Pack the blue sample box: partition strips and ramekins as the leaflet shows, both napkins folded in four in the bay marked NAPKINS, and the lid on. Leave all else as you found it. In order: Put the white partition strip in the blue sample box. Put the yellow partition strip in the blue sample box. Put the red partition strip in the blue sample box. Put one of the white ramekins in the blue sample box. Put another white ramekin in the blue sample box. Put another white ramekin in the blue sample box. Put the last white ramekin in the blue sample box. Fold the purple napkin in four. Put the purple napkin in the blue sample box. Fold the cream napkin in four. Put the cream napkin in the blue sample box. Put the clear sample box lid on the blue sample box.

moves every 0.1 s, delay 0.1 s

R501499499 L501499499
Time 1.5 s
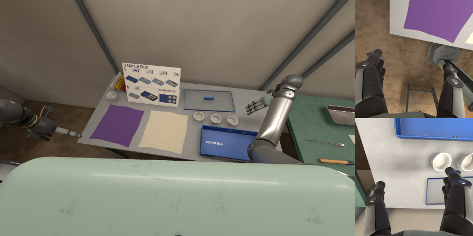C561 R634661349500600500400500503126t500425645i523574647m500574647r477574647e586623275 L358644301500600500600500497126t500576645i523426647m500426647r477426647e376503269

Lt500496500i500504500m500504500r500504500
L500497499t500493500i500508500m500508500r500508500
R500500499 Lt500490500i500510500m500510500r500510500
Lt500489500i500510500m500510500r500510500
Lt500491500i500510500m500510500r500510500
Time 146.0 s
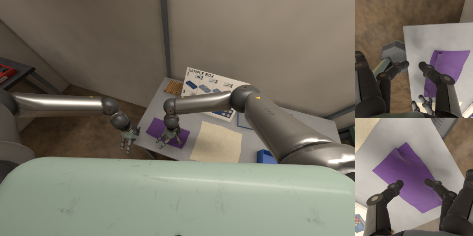C561 R495687316501600500413501451046t500468645i523603629m500531646r477603629e561587314 L434681311501600500545499589020t500520645i523399630m500482647r477398629e376565291

R490500518501532500500 L465488463500500501500
R490499518501531501500 L464488464
R490499517501531501500 L464488464
R490499518501532500500 L465488464
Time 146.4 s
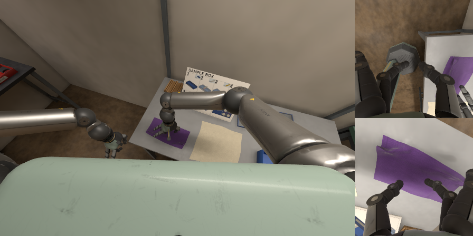C561 R491687325501600500400501497046t500467645i523603629m500531646r477603629e556589313 L418676295501600500545499589020t500520645i523399630m500482647r477398629e363560269

R489499516500530500500 L469490468
R492499514500524500500 L476492475
R495499510500516500500 L486495485
R498500505501509501500 L494497493
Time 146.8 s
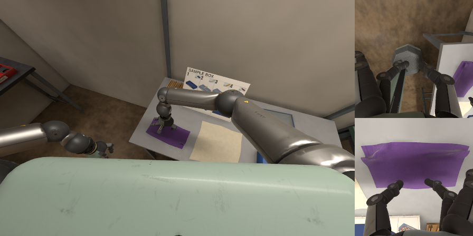C561 R486687332501600499408502540046t500467645i523603629m500531646r477603629e551590312 L405672282501600500545499589020t500520645i523399630m500482647r477398629e357554246

R501500501
hold
R501499499500499500500
hold
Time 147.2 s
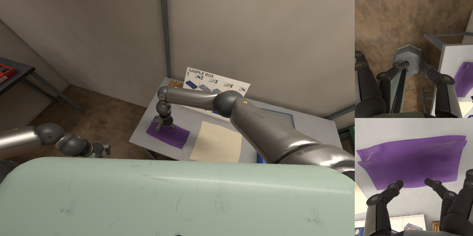C561 R486687334501600500412501547046t500467645i523603629m500531646r477603629e550591311 L403672280501600500545499589020t500520645i523399630m500482647r477398629e356553242

hold
R501509496500498500500
R501520493500497500500
R501527491500496500500
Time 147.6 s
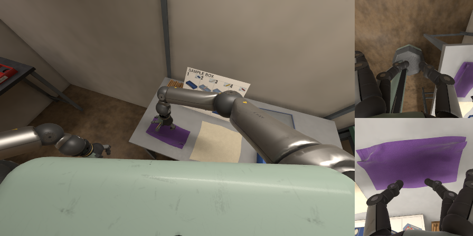C561 R486689333501600500411501545046t500467645i523603629m500531646r477603629e549591311 L403672280501600500545499589020t500520645i523399630m500482647r477398629e357553242

R501527492501496500500
R501521494500497501500
R501513496
R501510498
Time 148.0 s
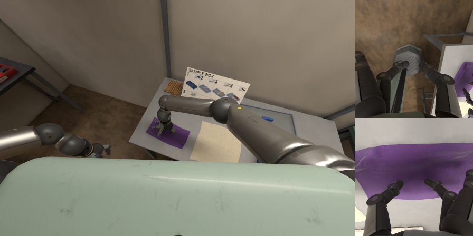C561 R486700330501600500409501541046t500467645i523603629m500531646r477603629e547596307 L403672280501600500545500589020t500520645i523399630m500482647r477398629e357553242

R501509499501500500500
hold
R502503499
hold
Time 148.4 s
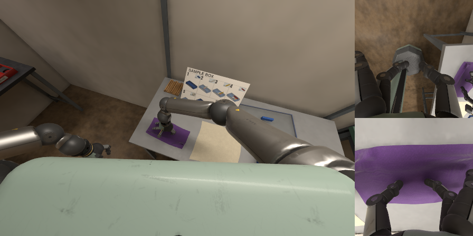C561 R485703331501600500409501540046t500467645i523603629m500531646r477603629e546597307 L403672281501600500545499589020t500520645i523399630m500482647r477398629e357553243

Rm500500501
Rt500501501
R502502499m500501501 L501499499
R502502499500500500500m500500501
R502502499t500505500m500496500
hold
Rt500505500m500495500
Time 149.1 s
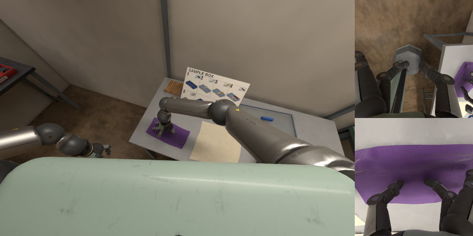C561 R485703331501600500408501540044t500468645i523603629m500529646r477603629e546597307 L403672280501600500545500589020t500520645i523399630m500482647r477398629e357553243

Rt500505500m500496500
Rt500505500m500496500
Rt500505500m500496500
Rt500505500m500496501
